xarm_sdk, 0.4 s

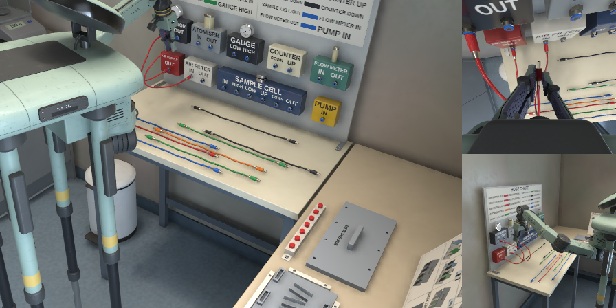R 723 346 254, 29 3 -96, 12 -99 0, 11. Base. Camera -470 -1130 984, 62 57 -54, 71 -70 8
arm.set_servo_cartesian([722.6, 346.5, 253.8, 179.9, -16.9, 6.9])
arm.set_gripper_position(81)
base.move(0.0, 0.0, 0.0)

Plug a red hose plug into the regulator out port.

arm.set_servo_cartesian([743.9, 385.6, 271.7, 180.2, -17.0, 15.3])
arm.set_gripper_position(0)
base.move(0.1, 0.0, 0.0)
